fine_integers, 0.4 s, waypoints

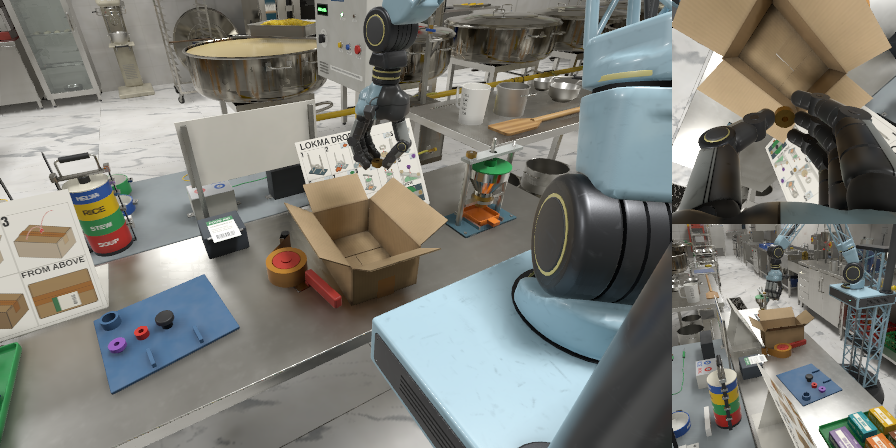R 607 -59 1102, 4 3 -100, 82 57 5, 24, tips 0 -24 175, 30 17 176, 0 24 178, -30 16 176. Camera -86 406 1470, 74 -37 -56, -46 -89 -3
60676,-5851,110223,14506,27642,744,2448,0,-2388,17545,3034,1733,17626,0,2390,17837,-3034,1616,17632

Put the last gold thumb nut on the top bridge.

60615,-18280,111103,10467,29405,880,957,0,-1831,17408,3034,1762,17632,0,1264,17482,-3034,1604,17637
